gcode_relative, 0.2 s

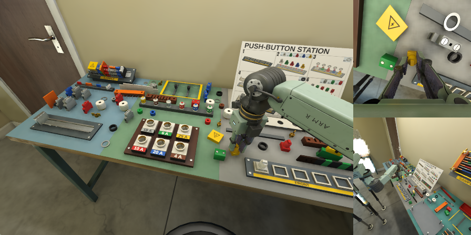R 613 -37 39, 0 0 -100, 55 -84 0, 20. Base. Camera 232 31 483, 67 27 -69, 38 -93 0

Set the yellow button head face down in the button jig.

G91 G1 X0.0 Y0.0 Z6.0 A0.0 B0.0 C0.0 S10.0
